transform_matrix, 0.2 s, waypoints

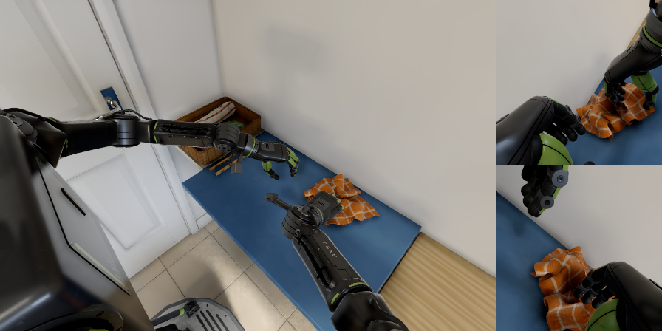R 579 -81 24, 31 3 -95, 95 7 31, 42, tips 16 20 124, 21 76 126, 4 76 125, -13 77 121, -28 78 109. L 564 59 97, 26 -22 -94, -72 61 -34, 35, tips 15 -22 124, 21 -72 125, 4 -72 125, -13 -73 122, -28 -75 109. Base. Camera 162 -265 669, 44 54 -72, 75 -66 -4
right matrix: -0.079 0.948 0.309 0.579 0.997 0.074 0.029 -0.081 0.005 0.310 -0.951 0.024; gripper: 0.042; thumb: 0.016 0.020 0.124; index: 0.021 0.076 0.126; middle: 0.004 0.076 0.125; ring: -0.013 0.077 0.121; little: -0.028 0.078 0.109
left matrix: -0.646 -0.717 0.262 0.564 -0.763 0.609 -0.216 0.059 -0.004 -0.340 -0.941 0.097; gripper: 0.035; thumb: 0.015 -0.022 0.124; index: 0.021 -0.072 0.125; middle: 0.004 -0.072 0.125; ring: -0.013 -0.073 0.122; little: -0.028 -0.075 0.109
base: 0.000 0.000 0.000

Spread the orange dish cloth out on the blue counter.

right matrix: -0.102 0.946 0.307 0.568 0.995 0.096 0.036 -0.090 0.005 0.309 -0.951 0.022; gripper: 0.045; thumb: 0.016 0.016 0.125; middle: 0.004 0.075 0.126; little: -0.027 0.078 0.109
left matrix: -0.646 -0.717 0.262 0.564 -0.763 0.609 -0.215 0.059 -0.005 -0.339 -0.941 0.097; gripper: 0.036; index: 0.021 -0.073 0.125
